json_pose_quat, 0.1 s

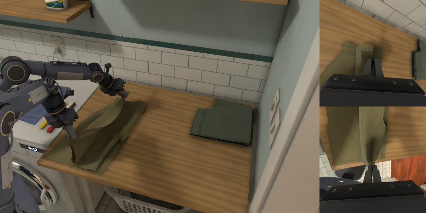R 395 -13 166, 13 -21 -97, 50 -83 25, 3. L 745 137 101, 58 -5 -82, 48 -79 38, 8. Base. Camera 157 -798 927, 51 58 -64, 75 -67 -1
{"right": {"position": [0.395, -0.013, 0.166], "rotation": [0.121, 0.956, 0.266, 0.034], "gripper": 0.003}, "left": {"position": [0.745, 0.137, 0.101], "rotation": [0.119, 0.904, 0.302, 0.279], "gripper": 0.008}, "base": [0.000, 0.000, 0.000]}

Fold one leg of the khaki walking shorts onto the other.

{"right": {"position": [0.408, -0.035, 0.189], "rotation": [0.110, 0.957, 0.266, 0.028], "gripper": 0.006}, "left": {"position": [0.752, 0.123, 0.116], "rotation": [0.091, 0.907, 0.299, 0.281], "gripper": 0.007}}
